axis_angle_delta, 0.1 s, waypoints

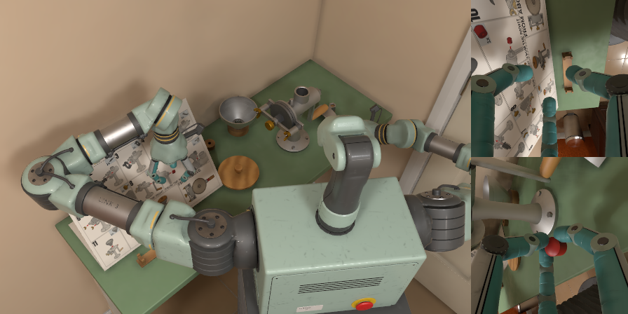R 555 -191 70, 50 68 -53, -45 -32 -83, 11, tips 0 -9 141, 16 5 144, -14 3 144. L 357 301 210, -1 0 -100, -52 -85 1, 45, tips 0 30 146, 26 -15 147, -26 -15 147. Base. Camera -398 221 1227, 61 -7 -79, -11 -99 0

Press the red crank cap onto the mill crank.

right position: 1.7 -0.5 1.9; rotation: 0.68 0.68 -0.27 14.8; gripper: 0.0; thumb: 0.0 1.1 -0.7; index: -2.8 -1.1 -1.9; middle: 2.8 -1.0 -1.9
left position: 0.0 0.0 0.0; rotation: -0.53 -0.17 -0.83 0.7; gripper: 4.4; thumb: 0.0 -0.1 0.0; index: 0.0 0.0 0.0; middle: 0.1 0.0 0.0
base: 0.0 0.1 0.0
